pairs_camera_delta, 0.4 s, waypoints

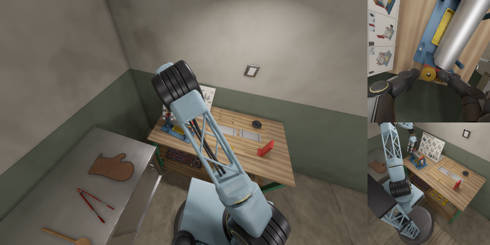R -104 -111 1003, 0 62 79, -12 78 -61, 34, tips 0 -30 176, 30 124 157, 0 28 178, -30 124 157. Base. Head 17 52. Camera 1776, 1 -62 -79

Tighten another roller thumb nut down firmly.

position x=+1 y=+1 z=-1 rotation rx=+0.0 ry=+0.1 rz=+0.2 grip=-1 thumb thumb_x=+0 thumb_y=+2 thumb_z=+0 index index_x=+0 index_y=-1 index_z=+1 middle middle_x=+0 middle_y=-1 middle_z=+0 ring ring_x=+0 ring_y=+0 ring_z=+0 | base forward=+0 left=+0 turn_left=+0.0 | head pan=-0.1 tilt=+0.0
